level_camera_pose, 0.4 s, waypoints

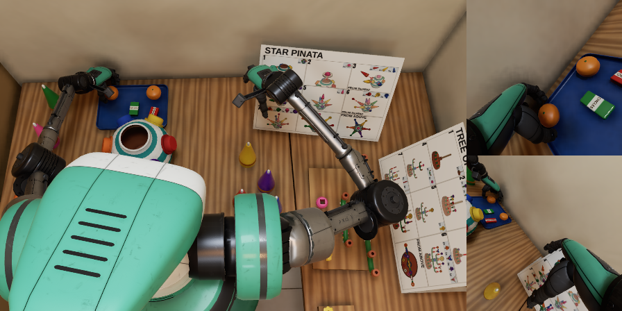R 59 1010 595, 1 100 0, -36 0 93, 96, tips 15 -12 123, 23 106 124, 6 106 125, -10 40 66, -21 39 60. L -430 1275 773, 0 100 -1, -32 -1 -95, 62, tips 15 -8 125, 24 -85 126, 7 -85 125, -10 -40 66, -22 -39 60. Base. Camera 1312, 0 92 38, 100 0 0
R515752399501600500464500593096t500500500i500500500m500500500r500500500l500500500 L392819443500600499468499405062t500500500i500500500m500500500r500500500l500500500 B500500500

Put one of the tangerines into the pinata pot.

Rr500501500l501500500 L392820443499600500468500405050t500495500i500507500m500508500
